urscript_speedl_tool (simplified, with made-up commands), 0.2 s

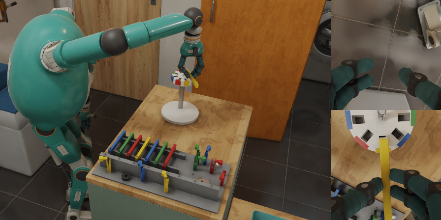R 132 678 1201, 5 100 2, 96 -5 29, 4, tips 0 -11 145, 12 11 146, -12 11 146. L -464 1457 1789, -6 100 -8, -17 -9 -98, 30, tips 0 24 146, 12 -23 147, -12 -23 147. Base. Camera 1829, 3 58 81, 100 -5 0

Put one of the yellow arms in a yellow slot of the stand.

right: speedl(in_tool([-0.002, -0.003, 0.028, 0.00, 0.00, 0.00]), a=5)
right: rq_move(255)
right: set_thumb([0.000, 0.000, 0.000])
right: set_index([0.000, 0.000, 0.000])
right: set_middle([0.000, 0.000, 0.000])
left: speedl(in_tool([0.000, 0.000, 0.000, 0.00, 0.00, 0.00]), a=5)
left: rq_move(193)
left: set_thumb([0.000, 0.000, 0.000])
left: set_index([0.000, 0.000, 0.000])
left: set_middle([0.000, 0.000, 0.000])
set_base([0.000, 0.000, 0.00])
